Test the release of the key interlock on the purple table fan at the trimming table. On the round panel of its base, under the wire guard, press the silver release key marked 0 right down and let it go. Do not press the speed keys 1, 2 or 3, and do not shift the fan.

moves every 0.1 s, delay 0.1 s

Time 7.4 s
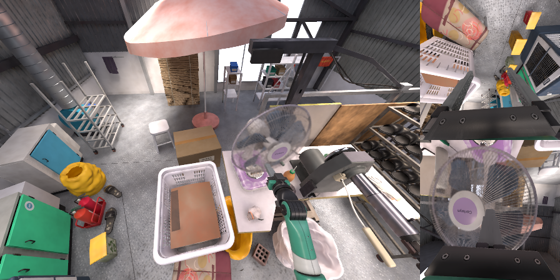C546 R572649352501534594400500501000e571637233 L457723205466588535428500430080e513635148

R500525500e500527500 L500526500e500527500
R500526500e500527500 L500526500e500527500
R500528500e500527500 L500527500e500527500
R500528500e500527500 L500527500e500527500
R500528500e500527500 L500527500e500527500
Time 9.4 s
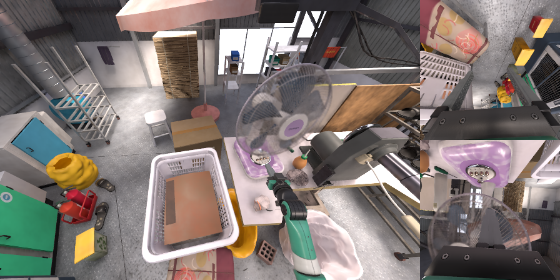C546 R572649351501534594400500501000e571637233 L457723206466588534428500430080e513635148

R500528500e500527500 L500527500e500527500
R500527500e500527500 L500526500e500527500
R500525500e500527500 L500525500e501527499
R500521500e500527501 L500521500e502526498
R500516500e500522501 L500517500e502522498
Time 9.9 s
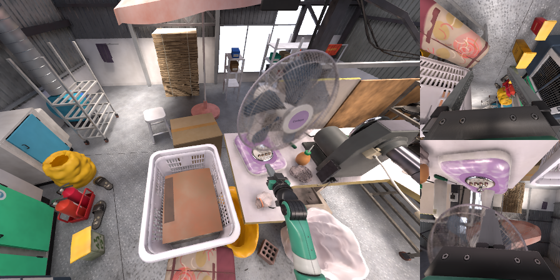C546 R572648351501534594400500501000e571637233 L457722205466588534428500430080e513635148

R500511500e500516501 L500512500e502515498
R500506500
hold
hold
R500502502
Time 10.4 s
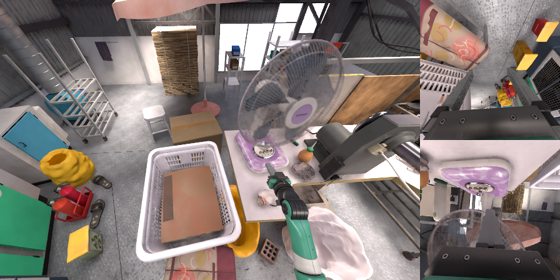C546 R572647351501534594400500501000e571636233 L457721206466588534428500430080e514634147

R502507510499500500500 L500501500
R505513521498500500500
R508520534497501500500
R509524543496501500500
R510525549496502500500
